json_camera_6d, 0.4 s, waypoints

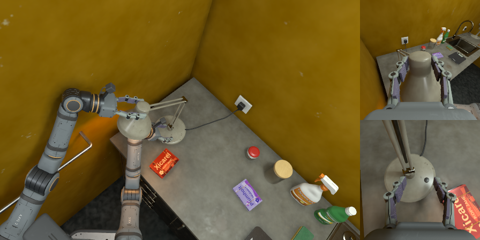R -67 64 1341, 55 9 83, 43 83 -36, 67. L -145 -41 969, 88 10 46, 21 80 -56, 55. Camera 2197, 14 -45 -88
{"right": {"position": [-0.067, 0.064, 1.341], "rotation": [0.722, -0.553, -0.415, 0.425, 0.828, -0.364], "gripper": 0.067}, "left": {"position": [-0.145, -0.041, 0.969], "rotation": [0.421, -0.591, -0.688, 0.206, 0.801, -0.563], "gripper": 0.055}}

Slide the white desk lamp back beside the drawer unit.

{"right": {"position": [-0.077, 0.048, 1.349], "rotation": [0.658, -0.675, -0.334, 0.616, 0.738, -0.276], "gripper": 0.070}, "left": {"position": [-0.145, -0.041, 0.970], "rotation": [0.421, -0.591, -0.688, 0.205, 0.801, -0.562], "gripper": 0.042}}
